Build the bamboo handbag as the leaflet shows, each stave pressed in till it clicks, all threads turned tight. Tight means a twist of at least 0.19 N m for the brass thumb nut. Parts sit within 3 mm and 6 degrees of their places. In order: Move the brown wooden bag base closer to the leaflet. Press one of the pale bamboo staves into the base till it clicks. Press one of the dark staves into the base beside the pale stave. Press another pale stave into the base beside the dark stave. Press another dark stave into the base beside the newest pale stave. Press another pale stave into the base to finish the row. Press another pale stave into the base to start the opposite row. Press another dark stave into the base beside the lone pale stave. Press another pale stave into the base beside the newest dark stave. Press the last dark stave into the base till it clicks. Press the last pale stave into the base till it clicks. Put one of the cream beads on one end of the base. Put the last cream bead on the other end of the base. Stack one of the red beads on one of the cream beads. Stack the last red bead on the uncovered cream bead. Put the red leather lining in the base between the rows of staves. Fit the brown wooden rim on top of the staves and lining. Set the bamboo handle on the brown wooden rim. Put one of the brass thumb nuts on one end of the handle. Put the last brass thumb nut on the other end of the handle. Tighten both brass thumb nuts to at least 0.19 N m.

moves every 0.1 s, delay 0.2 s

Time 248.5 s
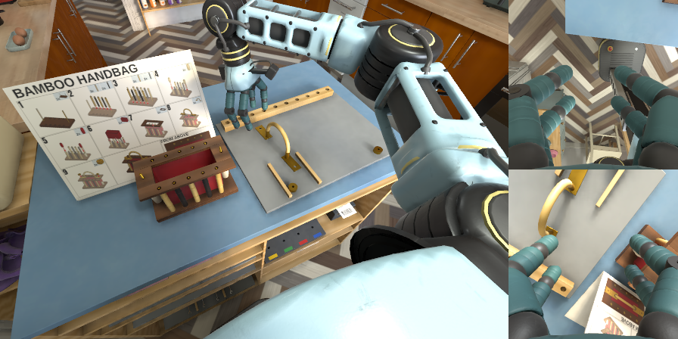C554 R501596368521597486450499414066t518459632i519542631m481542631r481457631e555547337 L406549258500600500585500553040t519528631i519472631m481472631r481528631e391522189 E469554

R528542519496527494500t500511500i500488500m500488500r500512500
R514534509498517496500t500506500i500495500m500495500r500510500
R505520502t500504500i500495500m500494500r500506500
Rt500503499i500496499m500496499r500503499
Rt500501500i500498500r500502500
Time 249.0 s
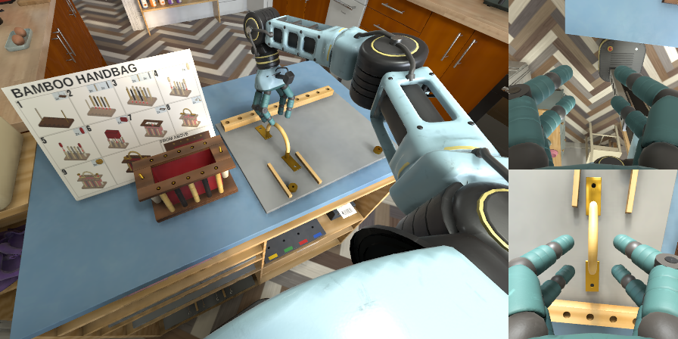C554 R516610379520593469417499444038t518474632i519528631m481529632r481472632e554551337 L406548258500600500585500553040t519528631i519472631m481472631r481528631e391522188 E469554

Ri500499500
Rt500499500r500501500
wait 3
R499499498
hold
hold
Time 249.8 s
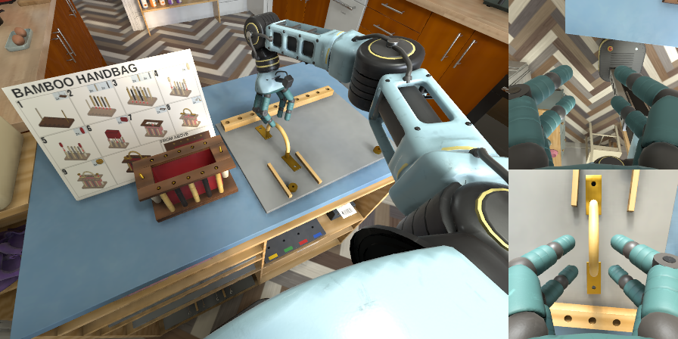C554 R516611379521593469417500445034t518475631i519525631m481525631r481475631e553552337 L406548258500600500585500553040t519528631i519472631m481472631r481528631e391522189 E469554

hold
R501500499
hold
R501504499
R501510499
R501515500500501500500
R502516500
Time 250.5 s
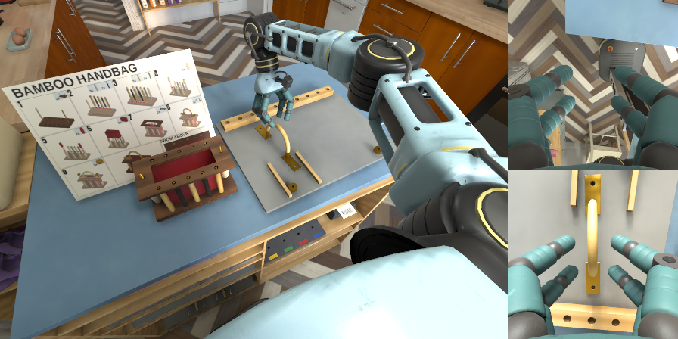C554 R516611379521593469417500445034t518475631i519525631m481525631r481475631e553552337 L406548258500600500585500553040t519528631i519472631m481472631r481528631e391522189 E469554

R502512500
hold
hold
hold
Rt500506500i500494500m500495500r500506500
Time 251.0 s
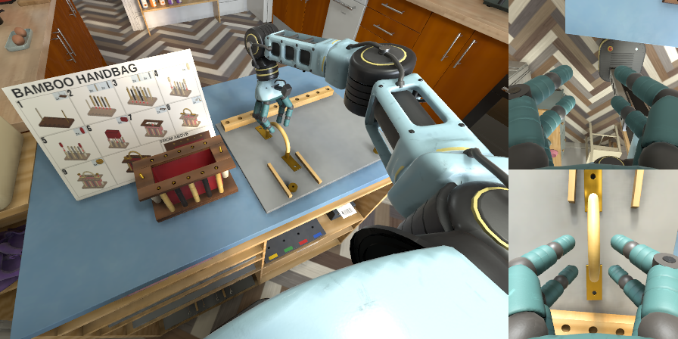C554 R516617379520593469416500445034t518475631i519525631m481525631r481475631e552555337 L406548258500600500585500553040t519528631i519472631m481472631r481528631e391522189 E469554

Rt500512500i500488500m500489500r500512500
Rt500512500i500488500m500489501r500512500
Rt500506500
Rt500505498i500493498m500494498r500507498
Rt500509497i500487495m500488495r500513495
Rt500513494i500481491m500482491r500519491
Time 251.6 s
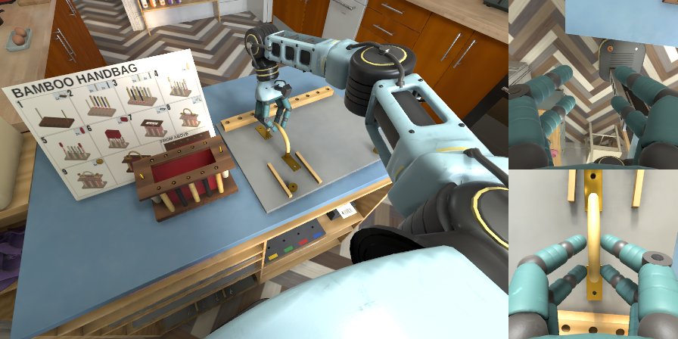C554 R516617379520593469416500445011t518486631i519514631m481515631r481486631e552555337 L406548258500600500585500553040t519528631i519472631m481472631r481528631e391522189 E469554

Ri500481491
Rm500483492
hold
hold
R500486498500498500500
R498471497500496500500
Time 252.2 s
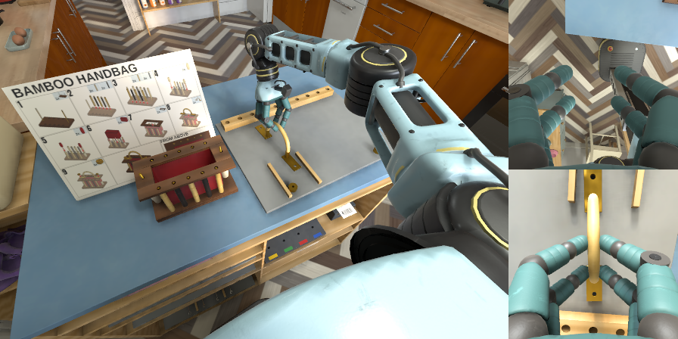C554 R516617379520593469416500445006t518489630i519512631m481512630r481489630e552555337 L406548258500600500585500553040t519528631i519472631m481472631r481528631e391522189 E469554

R492449493500490500500
R484433487500482500500e495468499
R469430476500473500500e487459497
R456437466500466500500e477454495
R443454456499461500500e466454491
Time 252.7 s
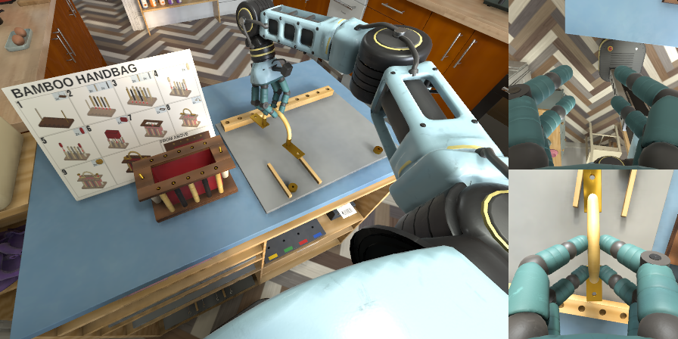C554 R514603378523593472422500437007t518489630i519512631m481512630r481489630e553548336 L406548258500600500585500553040t519528631i519472631m481472631r481528631e391522188 E469554

R436468450499459499500e458459487
R432480447499458499500e452471486
R430486446499458500500e449480484
R430489446499458500500e446483479
R430490446499458501500e444485474
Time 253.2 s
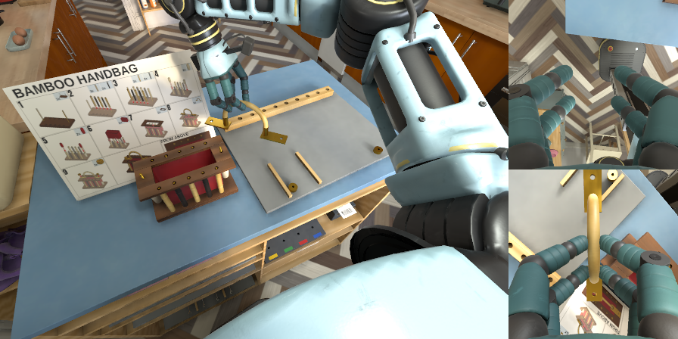C554 R491584360536593489469501405006t518489630i519512631m481512630r481489630e540530333 L406549258500600500585500553040t519528631i519472631m481472631r481528631e391522189 E469554

R433490447500460501500
R439492451500463501500
R455501463500472501500
R473509478500483501500
R489510490500492501500
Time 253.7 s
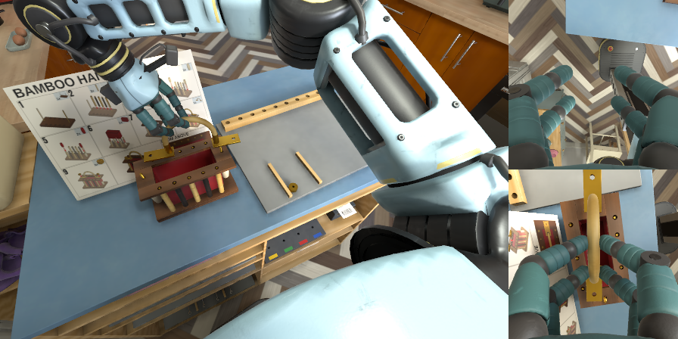C554 R461579338536593511529500404006t518489630i519512631m481512630r481489630e518524322 L406549258500600500585500553040t519528631i519472631m481472631r481528631e391522189 E469554

hold
R501501499
hold
hold
R501500499
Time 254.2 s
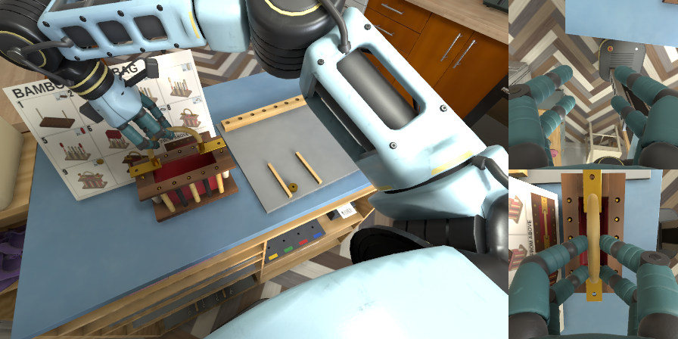C554 R454582332533593516544500410006t518489630i519512631m481512630r481489630e512526318 L406549258500600500585500553040t519528631i519472631m481472631r481528631e391522189 E469554

R501501500499500499500
R502503501499501499500
R502503501499501499500
R502504501499501499500t500510496i500480490
R502504501
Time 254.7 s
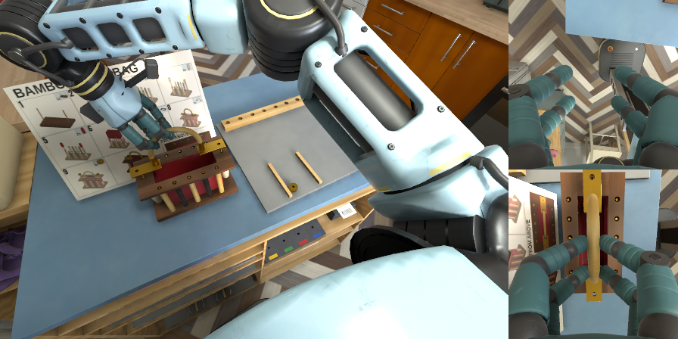C554 R454583332534593515543499410006t518489630i519512631m481512630r481489630e512526319 L406549258500600500585500553040t519528631i519472631m481472631r481528631e391522189 E469554

R502505500
R502505500
R502506499
R502506499
R502506499
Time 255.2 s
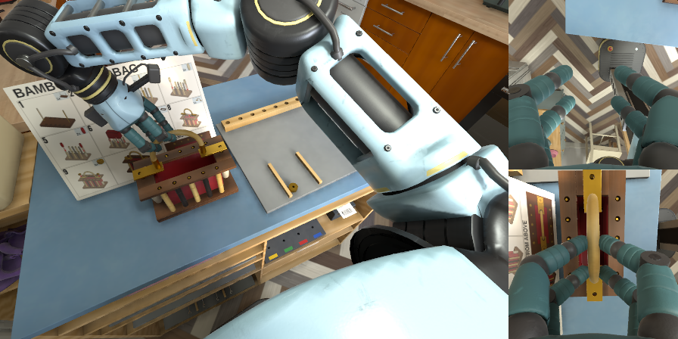C554 R454585333535593514543498410006t518489630i519512631m481512630r481489630e511528319 L406549258500600500585500553040t519528631i519472631m481472631r481528631e391522189 E469554

R502505500
R502505500
R502506499
R501505499
R501503499
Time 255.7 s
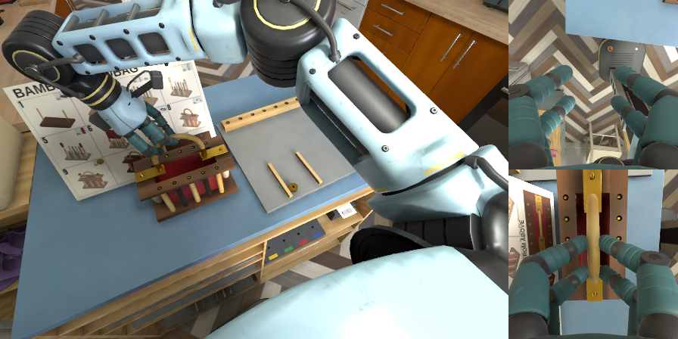C554 R454588333535593514543498410006t518489630i519512630m481512630r481489630e511529319 L406549258500600500585500553040t519528631i519472631m481472631r481528631e391522189 E469554

R502499499
hold
hold
R501499500
hold
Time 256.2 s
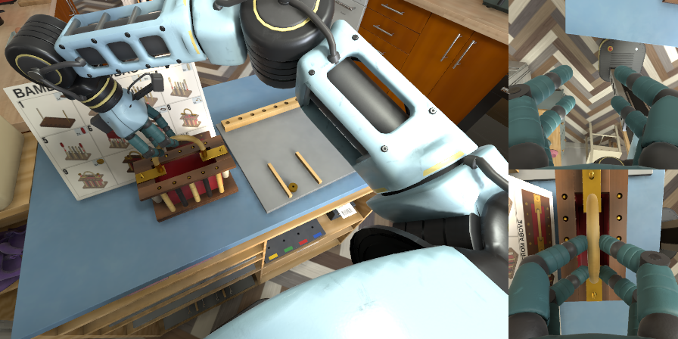C554 R454589333535593515543498410006t518489630i519512630m481512630r481489630e511529320 L406549258500600500585500553040t519528631i519472631m481472631r481528631e391522189 E469554

hold
R502498499501500500500t500509497i500484493m500487495r500514494
R502498499502500501500t500503499i500494498m500495498r500505498
Rt500499500i500501500m500501500r500499500
R502496499t500497500i500503500m500503500r500497500
R502488499t500495500i500505500m500505500r500495500
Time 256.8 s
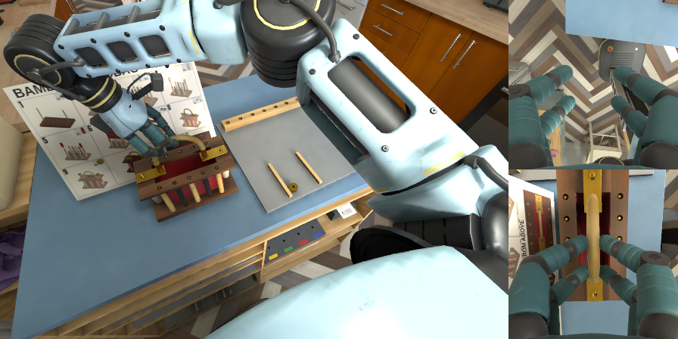C554 R454589333535592516543499410008t518488631i519512631m481513630r481489630e511529319 L406549258500600500585500553040t519528631i519472631m481472631r481528631e391522189 E469554

R503477500t500485500i500515500m500515500r500484500
R509464502499501502500i500513500m500512500r500486500
R519457504499501504500t500491500r500490500
R541472510498501506500
R562496514497501506500
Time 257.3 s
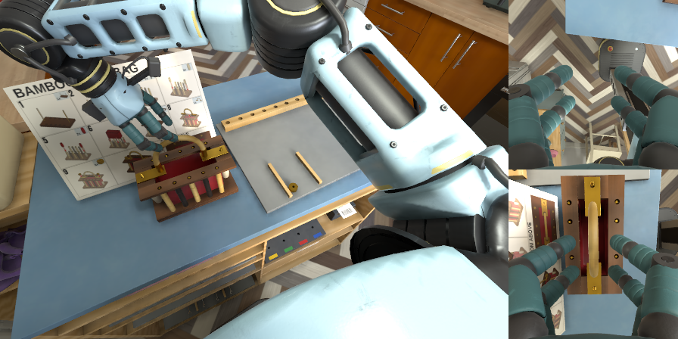C554 R455580333533593515542500409036t518474631i519526631m481526631r481475631e513526319 L406549258500600500585500553040t519528631i519472631m481472631r481528631e391522189 E469554

R577517518497502505500
R581527519497502505500
R580531518497502504500
R579533517497501504500e580518506
R578533517497501504500e579522498
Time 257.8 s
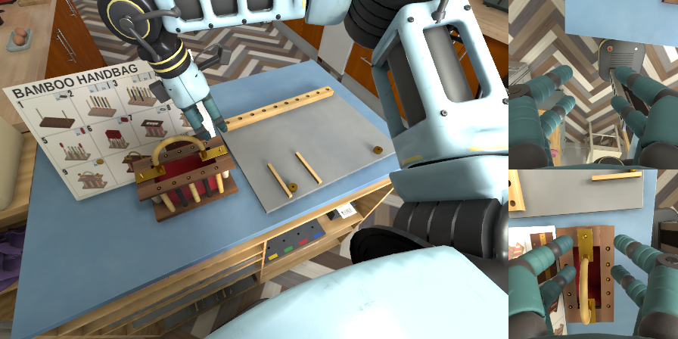C554 R482581341524596512541501409039t518472631i519528631m481527631r481473631e541522329 L406548258500600500585500553040t519528631i519472631m481472631r481528631e391522189 E469554

R579533517497501504500e578526490
R579533517497502504500
R580534517497502504500
R579534517498502504500
R579534517498501504500
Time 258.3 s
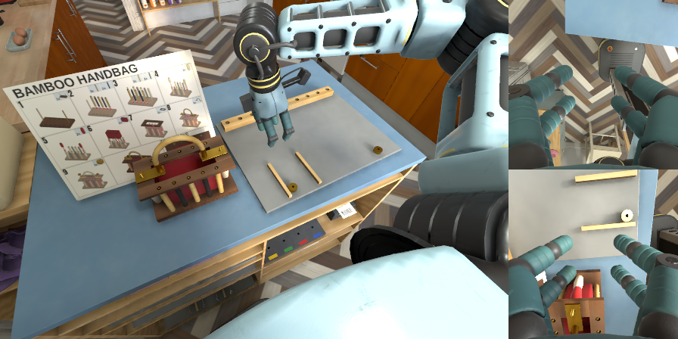C554 R515596349517598508539500408039t518472631i519528631m481527631r481473631e577532329 L405549258500600500585500553040t519528631i519472631m481472631r481528631e391522189 E469554

R578533517498501504500
R578534517498501504500
R579533517499501504500
R580533518499501503500
R580533517499501503500
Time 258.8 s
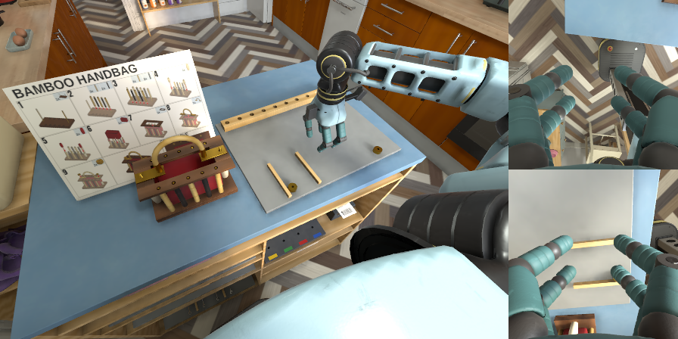C554 R548610358509600504537500407039t518472631i519528631m481527631r481472631e603550313 L405548258500600500585500553040t519528631i519472631m481472631r481528631e390522189 E469554

R579533517498502503500
R575532516499502504500e509511479
R570529515499501503500e505507487
R555523511500501502500e502505494
R539516507500500501500e500502500
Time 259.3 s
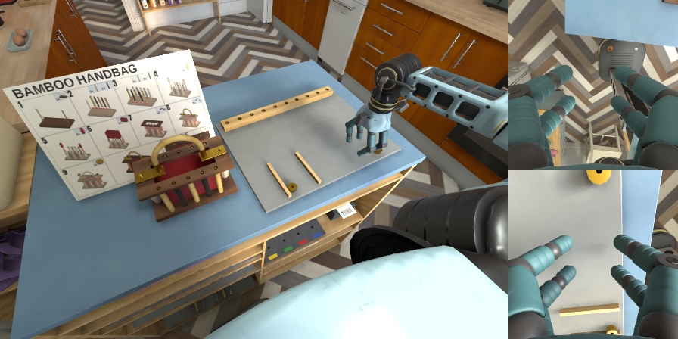C554 R581624367502600500535500406039t518472631i519528631m481527631r481472631e612558298 L405548259500600500585500553040t519528631i519472631m481472631r481528631e390522189 E469554

R521508504
R509503501
hold
hold
hold
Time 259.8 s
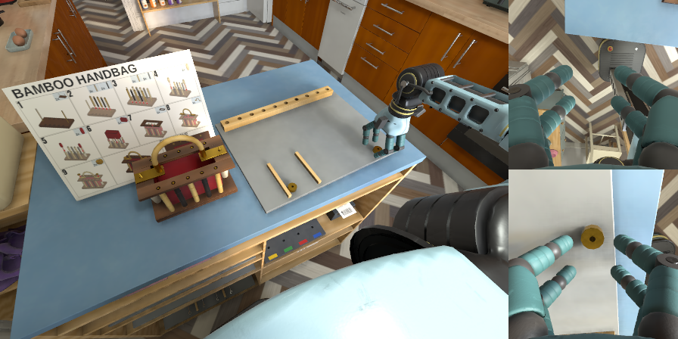C554 R594630370500600500535500406039t518472631i519528631m481527631r481472631e612560297 L405548259500600500585500553040t519528631i519472631m481472631r481528631e390522189 E469554

R499505498
R498510498500501500500
R498512498
R498511499
Re499494504
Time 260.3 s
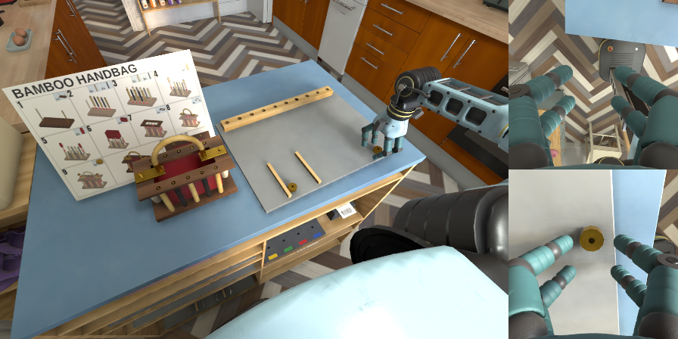C554 R594632370500600500535500406039t518472631i519528631m481527631r481472631e612559297 L405548259500600500585500553040t519528631i519472631m481472631r481528631e390522189 E469554

hold
hold
hold
hold
hold
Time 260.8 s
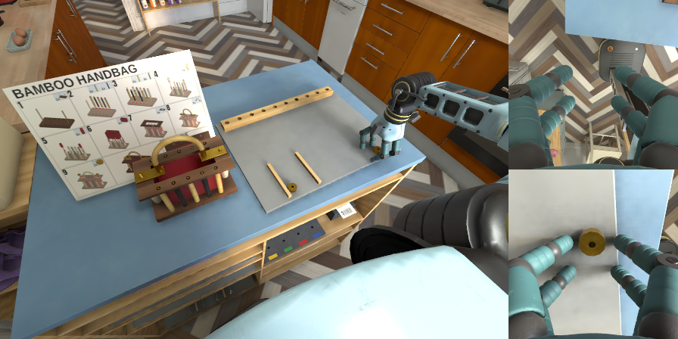C554 R593635370500600500535500406039t518472631i519528631m481527631r481472631e612558299 L405549259500600500585500553040t519528631i519472631m481472631r481528631e390522189 E469554

Rt500505500i500494500m500495500r500505500
Rt500502500i500498500m500499500r500502500
Rt500504499i500492499m500493499r500507499
Rt500504500i500495500m500496500r500504500
Rr500504500
Rt500503501i500496501m500497501r500503501
Rt500504500i500496500m500497500r500504500
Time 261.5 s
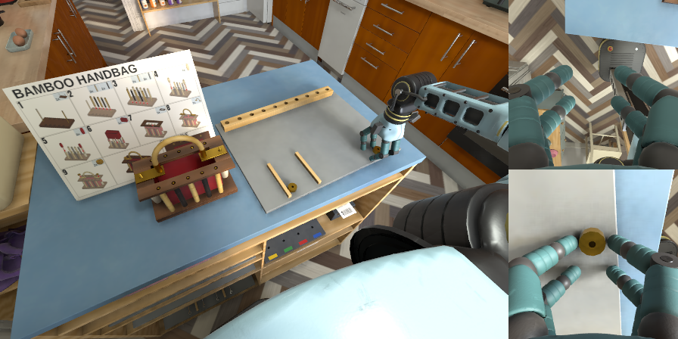C554 R593635370500600500535500406028t518477630i519522631m481522630r481478630e612558299 L405549259500600500585500553040t519528631i519472631m481472631r481528631e390522189 E469554

Rt500505500m500496500r500504500
Rt500502500i500496499m500498500
Rt500505498i500490496m500492497r500507497
Rt500509496i500484494m500487495r500512495
Rt500510496i500483493m500487495r500513495
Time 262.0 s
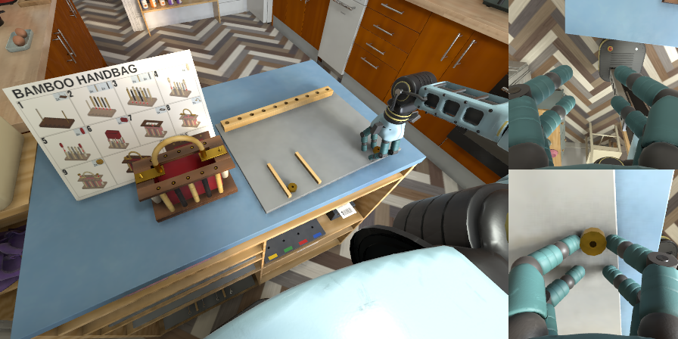C554 R593635370500600500535500406022t518481631i519519631m481518631r481483631e612558299 L405549259500600500585500553040t519528631i519472631m481472631r481528631e390522189 E469554

Rt500511497i500483494m500490497
Rt500510497m500495499
Ri500483494m500497499
hold
hold
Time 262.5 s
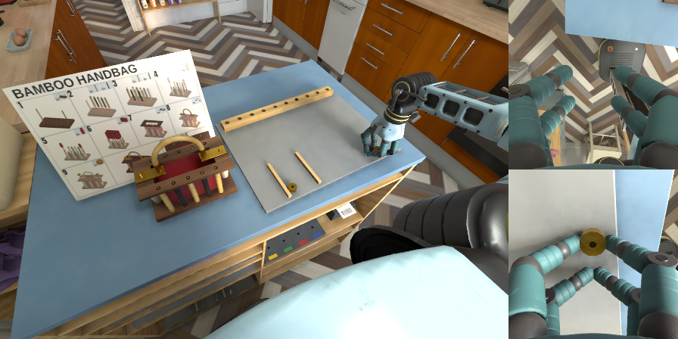C554 R593635370500600500534500406019t518482631i519518631m481506627r481493627e612558299 L405548258500600500585500553040t519528631i519472631m481472631r481528631e390522189 E469554

R499488499
R494476497
R475465492
R454461486
R436463482e499501502
R427467479
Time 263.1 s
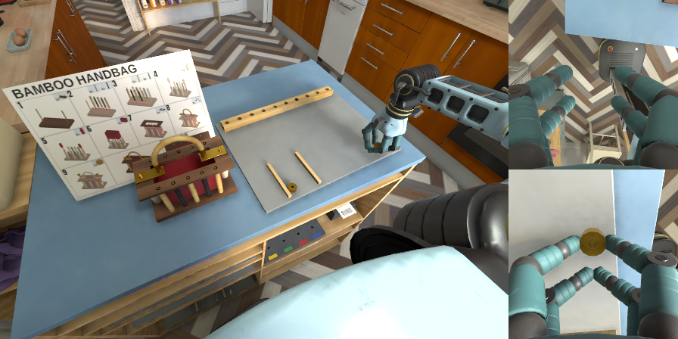C554 R591628369500600500534500406019t518482631i519517631m481507627r481493627e613558297 L405548258500600500585500553040t519528631i519472631m481472631r481528631e390522189 E469554

R423470479
R423471477
R423471477
R422471477500499501500
R422472477
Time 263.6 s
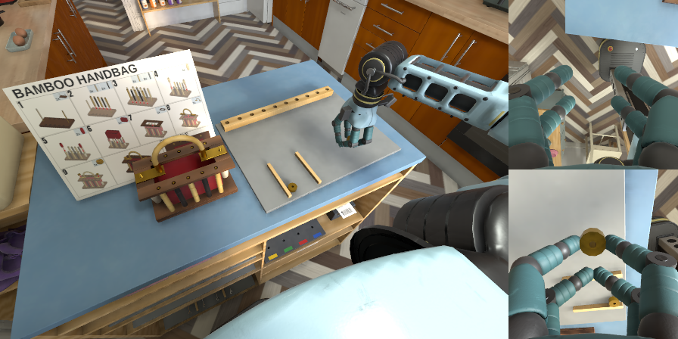C554 R561614361501600501534500406019t518482631i519517631m481507627r481493627e610556302 L405548259500600500585500553040t519528631i519472631m481472631r481528631e390522189 E469554

R422472477
R422472477499500501500e456468542
R422471477e449466540
R423471477e443466536
R423471477e438469531
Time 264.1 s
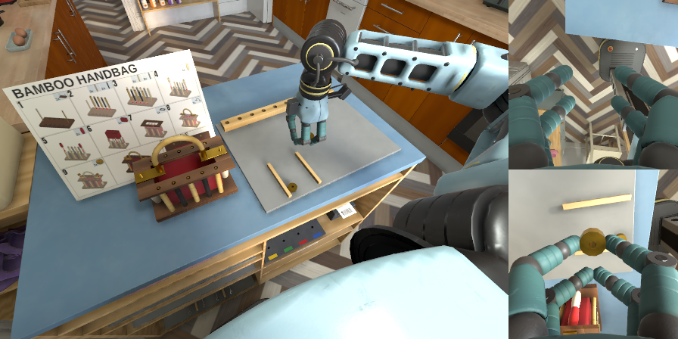C554 R527602351501600501535501406019t518482631i519517631m481507627r481493627e597546319 L405548258500600500585500553040t519528631i519472631m481472631r481528631e390522189 E469554

R422472477e434470525
R422472477
R422471477
R422471477
R423471477
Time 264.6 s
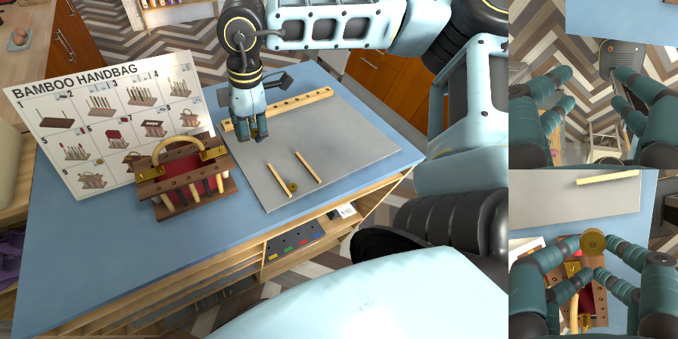C554 R494589341501600501535500406019t518482631i519517631m481507627r481493627e569532332 L405549258500600500585500553040t519528631i519472631m481472631r481528631e391522189 E469554

R423473477
R422477476500499502500
R421485476
R425505477
R432526480
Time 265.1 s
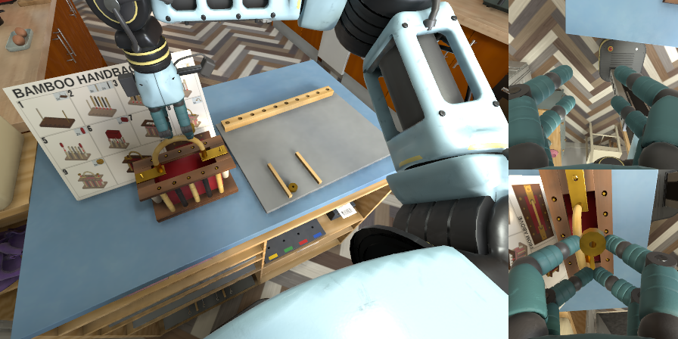C554 R461577331501600500535500406019t518482631i519517631m481507627r481493627e537525330 L406549258500600500585500553040t519528631i519472631m481472631r481528631e391522189 E469554

R450548485
R468558490
R486552495
R495538498
R500521499
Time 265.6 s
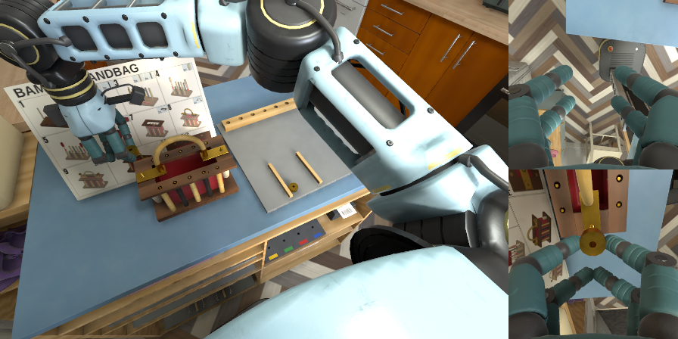C554 R435586323501600500536499407019t518482631i519517631m481507627r481493627e511533321 L406549258500600500585500553040t519528631i519472631m481472631r481528631e392522189 E469554

hold
hold
hold
hold
hold
